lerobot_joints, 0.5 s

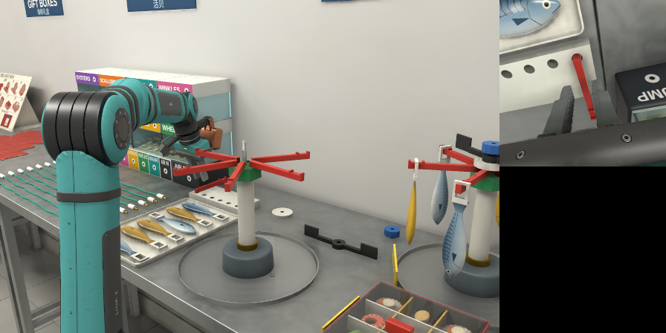R joints -56 8 94 -10 66 38, 490 577 75, 24 9 -97, -36 93 0, 24. Base. Camera 40 -677 528, 42 85 -31, 89 -45 -3
{"j1.pos": -56.0, "j2.pos": 7.5, "j3.pos": 94.4, "j4.pos": -9.5, "j5.pos": 66.0, "j6.pos": 38.0, "grip.pos": 22, "forward.pos": 0.0, "left.pos": 0.0, "turn_left.pos": 0.0}

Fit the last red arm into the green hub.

{"j1.pos": -55.9, "j2.pos": 7.8, "j3.pos": 96.0, "j4.pos": -9.6, "j5.pos": 64.2, "j6.pos": 38.2, "grip.pos": 22, "forward.pos": 0.0, "left.pos": 0.0, "turn_left.pos": 0.0}
